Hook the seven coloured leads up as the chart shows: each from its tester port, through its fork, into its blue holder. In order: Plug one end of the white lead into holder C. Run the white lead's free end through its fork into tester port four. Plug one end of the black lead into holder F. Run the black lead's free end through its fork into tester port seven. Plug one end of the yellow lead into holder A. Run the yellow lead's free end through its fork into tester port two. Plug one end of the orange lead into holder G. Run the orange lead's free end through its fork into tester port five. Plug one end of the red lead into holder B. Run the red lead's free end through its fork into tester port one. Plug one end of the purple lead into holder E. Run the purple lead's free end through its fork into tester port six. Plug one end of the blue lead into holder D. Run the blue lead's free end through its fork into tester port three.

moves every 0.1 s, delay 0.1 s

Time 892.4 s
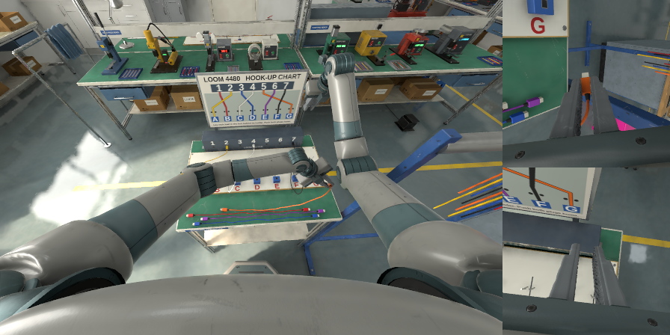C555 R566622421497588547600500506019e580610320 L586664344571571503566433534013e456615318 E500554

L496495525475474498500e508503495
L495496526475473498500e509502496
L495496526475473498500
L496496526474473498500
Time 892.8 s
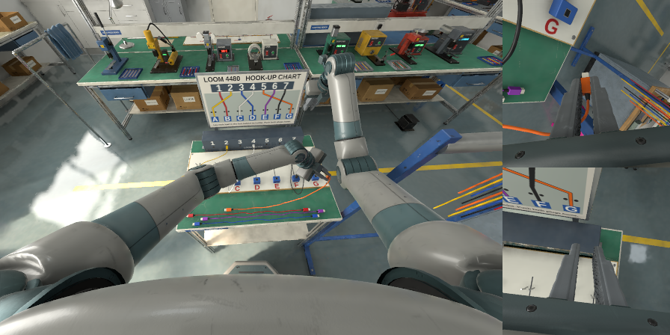C555 R566622421497588547600500506019e580610320 L585663353571571504548448571013e459616317 E500554

L496495526474474498500
L496498526475474498500
L496504524475474498500
L496516521477476498500
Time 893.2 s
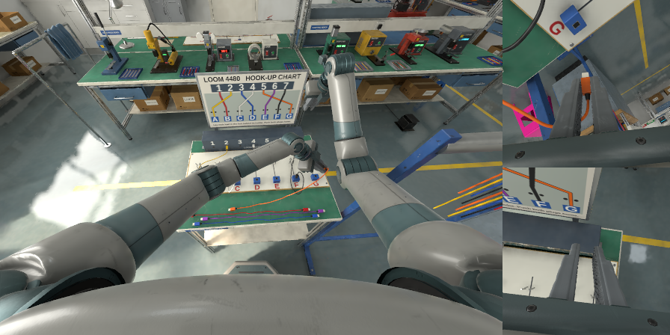C555 R566622421497588547600500506019e580610320 L584663362571570504521474594013e463616316 E500554

L497531516479478499500
L497537511483482499500
L498534507487486499500
L498524503492491500500e512499496
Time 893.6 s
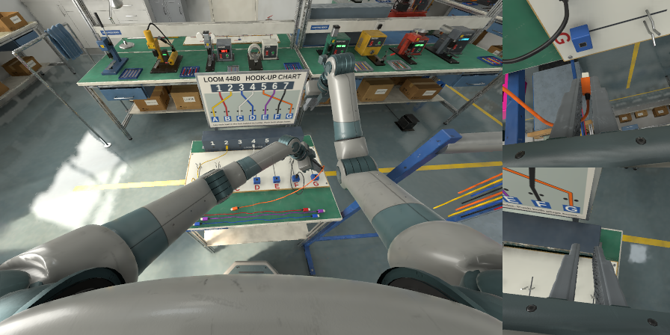C555 R566622421497588547600500506019e580610320 L583673367571570503500495600013e467617313 E500554

hold
L498503500499498500500
hold
hold
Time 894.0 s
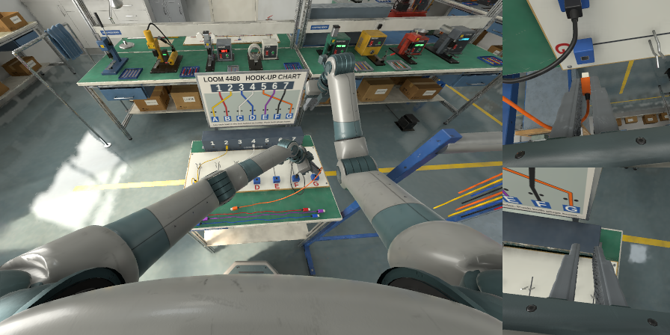C555 R566622421497588547600500506019e580610320 L583678368571571504494500600013e470618312 E500554

hold
hold
hold
L499504499
